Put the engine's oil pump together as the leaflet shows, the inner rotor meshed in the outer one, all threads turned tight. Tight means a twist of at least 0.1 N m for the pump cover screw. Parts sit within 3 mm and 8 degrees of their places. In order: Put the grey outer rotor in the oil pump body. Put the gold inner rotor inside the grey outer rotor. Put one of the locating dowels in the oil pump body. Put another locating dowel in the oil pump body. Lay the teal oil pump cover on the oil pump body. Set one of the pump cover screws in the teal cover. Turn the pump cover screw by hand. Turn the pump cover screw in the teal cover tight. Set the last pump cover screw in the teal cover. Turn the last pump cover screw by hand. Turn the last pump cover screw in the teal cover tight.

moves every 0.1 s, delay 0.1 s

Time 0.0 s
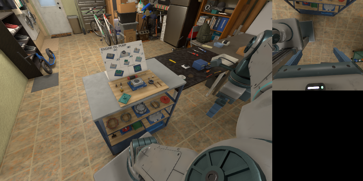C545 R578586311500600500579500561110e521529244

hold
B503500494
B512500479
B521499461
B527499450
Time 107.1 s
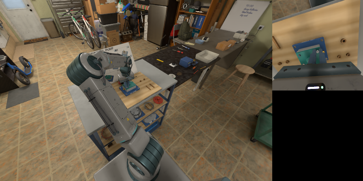C545 R482647404500600500403500475010e452556326

R500500500500513500500
hold
R502500500500496500500
R500501500500475500500
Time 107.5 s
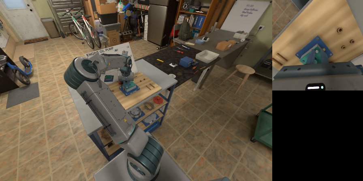C545 R482646404500600500400500496019e451557327

R500500500500453500500
R501499499500443500500
R500499499501442500500
R500500500501442501500
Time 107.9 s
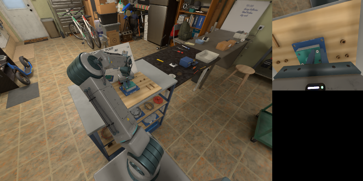C545 R482646404501600499425500434019e459550326

R500500500500442501500
R500500501500441500500e517490502
R500499500500441500500
R500499500500442500500
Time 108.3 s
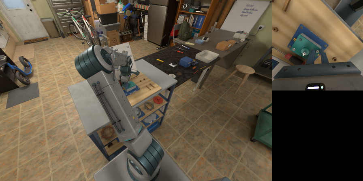C545 R482647404501600499504499400019e467545327

R501499500500442500500
R500500500500442500500
R500500499500441500500
R500500500500441501500
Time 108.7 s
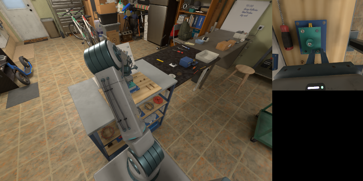C545 R482647404501600499579499439019e476542328

R500499500500442501500
R500500500500442500500
R500500500500442500500
R500500500500442500500
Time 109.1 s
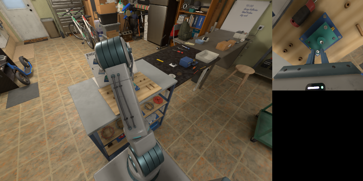C545 R482647404501600499598500522019e484540329

R500499500500442500500
R500499500500441500500
R500500500500441500500
R501501500500442500500
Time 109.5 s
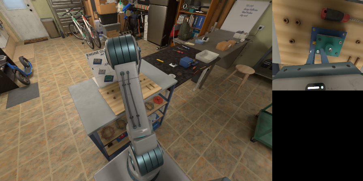C545 R482647404500600499545500589019e491538330

R500500500500442500500e511499502
R500500500500442499500
R500500500500442499500
R500500500500441500500
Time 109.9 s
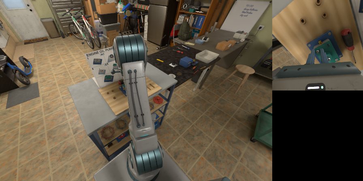C545 R482647404501600500461501592019e496538332

R501500500499445500500
R500500500499462500500
R500500500500481500500
R500500500500493500500
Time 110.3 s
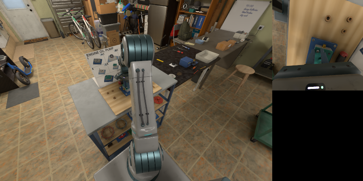C545 R482647404501600499412501548019e500538333

hold
hold
hold
R500500500500500500481
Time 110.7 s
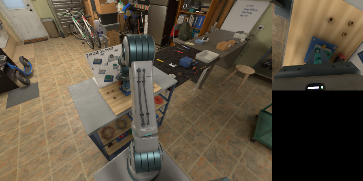C545 R482647404501600499410501544019e500538333

hold
hold
hold
R500500500501505500500
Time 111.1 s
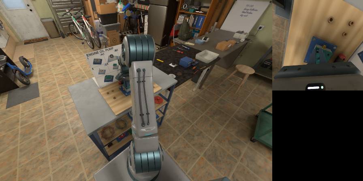C545 R482647404501600499410501544010e500538333

R500500500501525500500
R500500500500547501500
R500500500500557501500
R500500500501559500500
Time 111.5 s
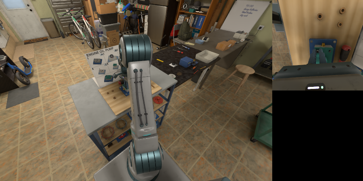C545 R482647404500600499450501586010e497538332

R500500500501559500500
R500500500500559500500
R499500500500559500500e482502497
R499499500500559500500
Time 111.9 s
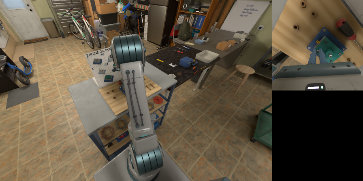C545 R482647404501600499535500594010e490538330

R499499500500559500500
R500499500500559500500
R500499500500559500500
R500499500500559500500
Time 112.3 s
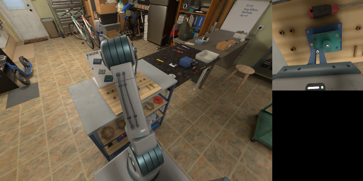C545 R482647404501600499595499532010e483540329

R499500500500559500500e481504497
R499500500501559500500
R499500500500559500500
R499500500500559500500
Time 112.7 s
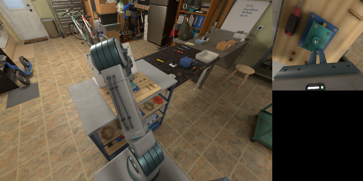C545 R482647404501600499584499446010e476542328

R499500500500559500500
R499500500500559500500e478509497
R499500500500559500500
R499500500500559500500
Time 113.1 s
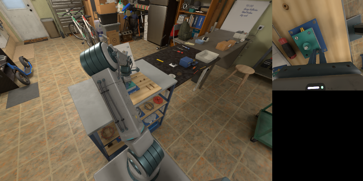C545 R482647404500600499512499401010e467546327

R499500500500559500500
R499500500500559499500
R499500500500559499500
R499500500500559500500
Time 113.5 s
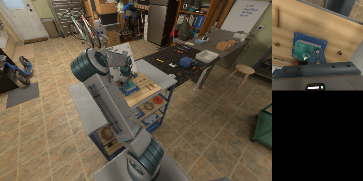C545 R482647404501600499430500428010e458551327

R499500500500559500500e479517499
R499500500500556500510
R499500500500535500509
hold
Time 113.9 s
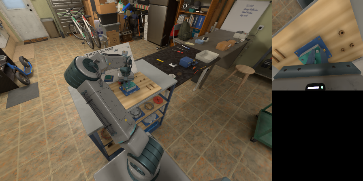C545 R482647404500600500400500494019e451557326

R502500500499502500500
R501500500500496500500
R501501500500475500500
R501500499500454500500
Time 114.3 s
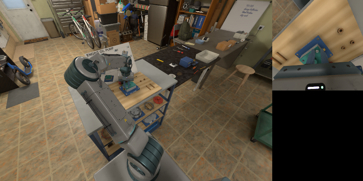C545 R482647404500600499402500481019e453555327

R501500500500444500500
R500500500500441500500e517486500
R499499500501441501500
R500499500501442501500
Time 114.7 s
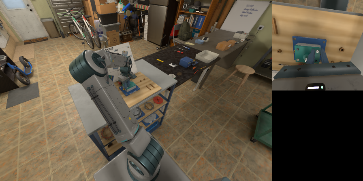C545 R482647404501600499451500413019e461549327

R501499499500442500500
R500500500500441500500
R499500501500441500500
R500499500500442500500
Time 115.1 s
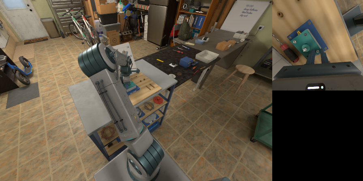C545 R482647404501600499536499407019e470544328

R500499500500442500500
R500500500500442500500
R500500500500442500500e515495502
R500500499500441500500
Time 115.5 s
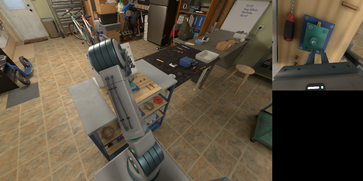C545 R482647404501600499594499467019e477541328

R500500499500441500500
R501499500500442500500
R501499500499442500500
R500500500499442500500
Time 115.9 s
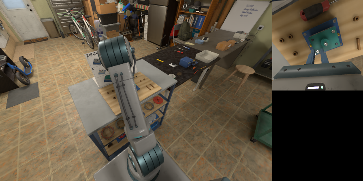C545 R482647404501600499585500552019e485539329

R500500500500442500500
R500500500500442500500
R500500500500441500500
R500500501500441500500
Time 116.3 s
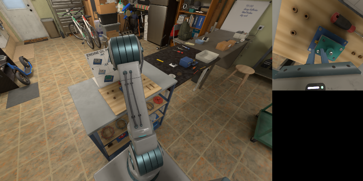C545 R482647404501600499514501599019e492538331

R500500500500442500500
R500500500500442500500
R500500500500442499500
R500500500500445499500
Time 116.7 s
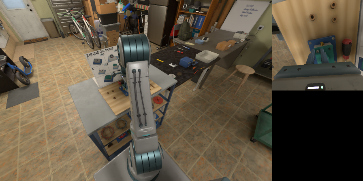C545 R482647404501600500433501574019e498538332

R500500499499462500500
R500500500499481500500
R500500500500493500500
R500500500
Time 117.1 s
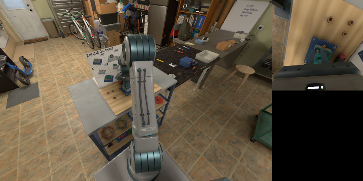C545 R482647404501600499410501545019e501538333

hold
hold
R500500500500500500481
hold
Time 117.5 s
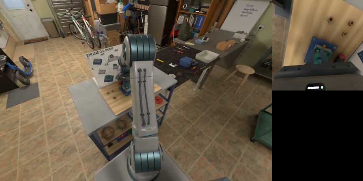C545 R482647404501600499410501545010e501538333

hold
hold
R500500500500504500500
R500500500500525500500e490500497
R500500500500547501500
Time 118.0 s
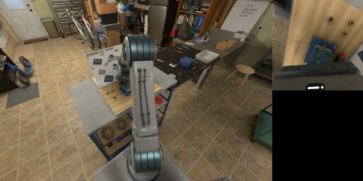C545 R482647404501600499414501551010e499538332

R500500500501557500500
R500500500501559500500
R500500500500559500500
R500500500500559500500
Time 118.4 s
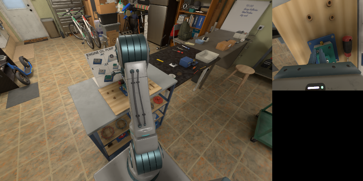C545 R482647404501600500481500598010e493538331

R500500500500559500500
R500500500500559500500
R500500500500559500500e482502497
R500500500500559500500
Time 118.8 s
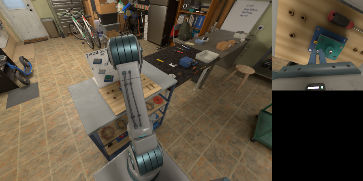C545 R482647404501600499564500577010e486539330

R500500500500559500500
R500500500500559500500
R500500500500559500500
R499500500500560500500
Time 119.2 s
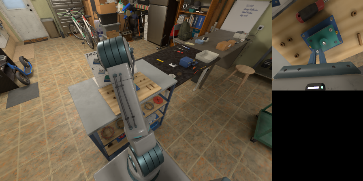C545 R482647404500600499600500499010e480541329

R499500500500560500500e479506497
R499500500500559499500
R500500500500559499500
R500500500500559500500
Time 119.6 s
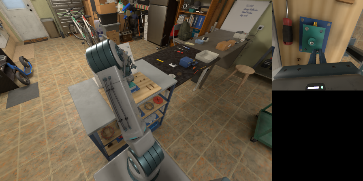C545 R482647404501600499562499421010e471544328

R499500500500559500500
R499500500500559500500
R499500500500559500500
R499500500500559500500e477514498
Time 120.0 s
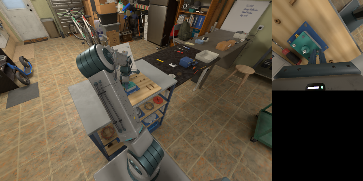C545 R482647404500600499478499402010e463548327

R499500500500559500500
R499500500500559499500
R499500500499559499500
R499500500499555500510
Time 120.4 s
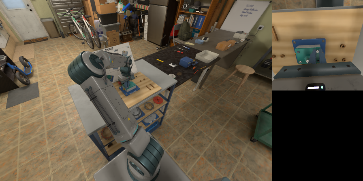C545 R482647404501600499410500456009e454554327

R499500500500534500500
R500500500500512500500
R502501500500502500500
R502501500500496500500
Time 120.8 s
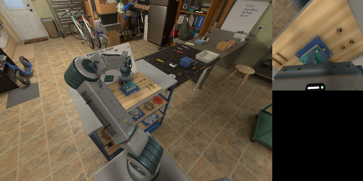C545 R482647404500600499400500496019e451557327

R501500499500475500500
R500499499500454500500
R500500500501444500500e516486499
R500500500501441500500
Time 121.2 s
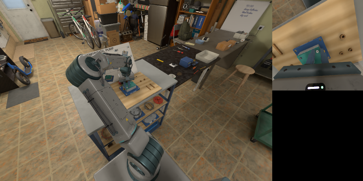C545 R482647404501600499412500452019e456552327

R500500500500441500500
R501499500500442501500
R500499500500442501500
R500499500500441500500
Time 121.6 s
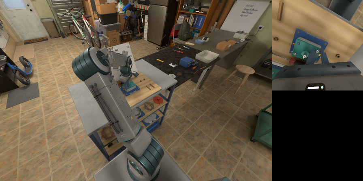C545 R482647404500600499481499402019e466546327

R500500500500441500500
R500500500500442500500
R500500500500442500500
R500499500500442500500e516494501
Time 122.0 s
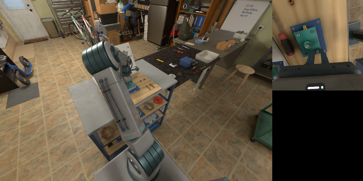C545 R482647404501600499564499423019e474542328

R500499500500441501500
R500500500500441500500
R500500500500442500500
R500500500500442500500
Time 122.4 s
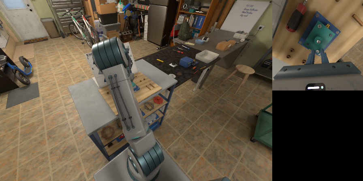C545 R482647404501600500600499500019e481540329

R500500500500442500500
R500500500500442500500
R500499500500442500500
R500499500500441500500
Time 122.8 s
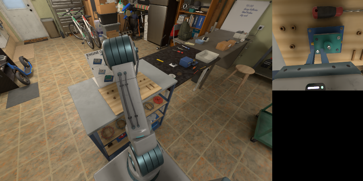C545 R482647404501600500564500577019e489539330

R500500500500441499500
R500500500500442499500
R500500500499442500500
R501500500499442500500
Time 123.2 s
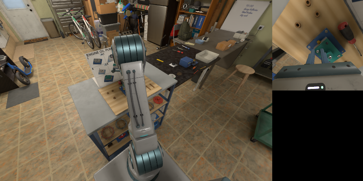C545 R482647404501600500482500598019e495538331

R501500500500442500500
R500500500500445500500e510500502
R500500500500462500500
R499501500500481500500
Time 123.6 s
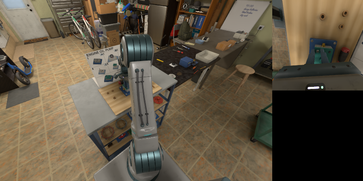C545 R482647404501600500416501554019e500538332

R500500500500493500500
hold
hold
hold
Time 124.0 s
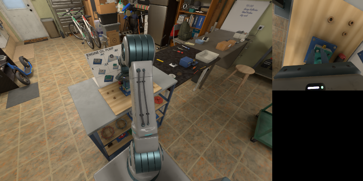C545 R482647404500600500411501545019e500538332

R500500500500500500481
hold
hold
hold
R500500499500513500500
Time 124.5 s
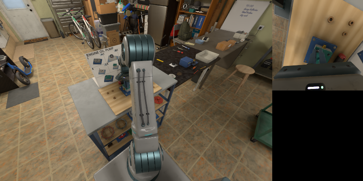C545 R482647404501600500411501545009e500538332

R500500499500537500500
R500500499500554500500
R500500500500559500500
R500500500500559500500
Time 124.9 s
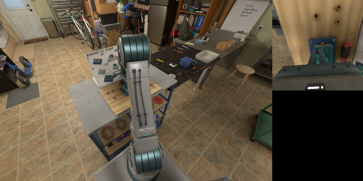C545 R482647404501600499460501592009e495538331

R500500500501559500500
R500500500501559500500
R499500500500559500500
R499500500500559500500e482502497
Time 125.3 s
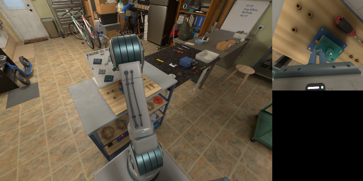C545 R482647404501600499546500589009e489539330

R499500500500559500500
R500500500500559500500
R500500500501559500500
R500500500501559500500
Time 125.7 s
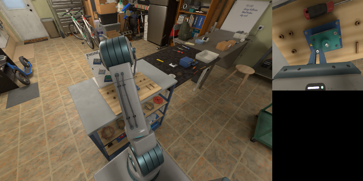C545 R482647404501600499598499521009e482540329

R500500500500559500500
R499500500500551500500e483506498
R500500500500535500500
R499500500500524500500
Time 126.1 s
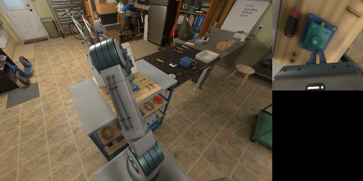C545 R482647404501600499587499451009e476542328

R499500500500520501500
R500500500500519500500
R500500500500519500500
R500500500500499500500
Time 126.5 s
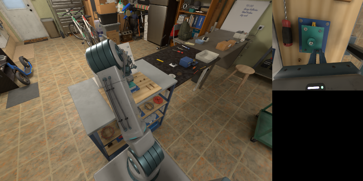C545 R482647404501600499569499428009e474543328

hold
hold
hold
hold
R500500500500523500500
